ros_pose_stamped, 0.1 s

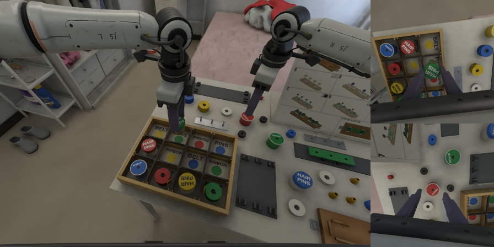R 548 -234 91, 0 0 -100, -86 51 0, 62. L 460 23 113, 0 0 -100, 96 -27 0, 46. Base. Head 0 52. Camera 145 0 503, 62 0 -79, 0 -100 0
right_pose: {position: {x: 0.5476, y: -0.2341, z: 0.0911}, orientation: {x: 0.494, y: -0.869, z: -0.002, w: 0.001}}
right_gripper: {position: 0.0619}
left_pose: {position: {x: 0.4604, y: 0.0232, z: 0.1131}, orientation: {x: -0.795, y: -0.606, z: 0.002, w: 0.001}}
left_gripper: {position: 0.0458}
base: {forward: 0.0000, left: 0.0000, turn_left: 0.000}
head: {pan: 0.001, tilt: 0.907}

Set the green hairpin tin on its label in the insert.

right_pose: {position: {x: 0.5463, y: -0.2331, z: 0.0696}, orientation: {x: 0.494, y: -0.869, z: 0.004, w: 0.000}}
left_pose: {position: {x: 0.4608, y: 0.0224, z: 0.0955}, orientation: {x: -0.795, y: -0.606, z: 0.002, w: 0.001}}
left_gripper: {position: 0.0408}
